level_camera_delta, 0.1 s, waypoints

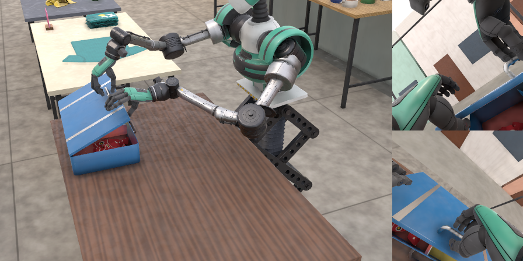R -363 745 1625, 12 99 6, -93 14 -33, 24, tips 15 28 124, 21 67 125, 4 67 125, -12 67 121, -28 69 109. L -304 758 1474, -67 70 -23, 66 71 24, 65, tips 15 -7 124, 21 -87 126, 4 -86 125, -13 -87 122, -27 -89 109. Base. Camera 960, -1 50 87, 100 2 0

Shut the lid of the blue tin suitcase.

R500500500500500500492t500504500i500496500m500495500r500496500l500495500 L500499500500500499499t500498500i500500499m500500500r500501500l500501500 B500500500
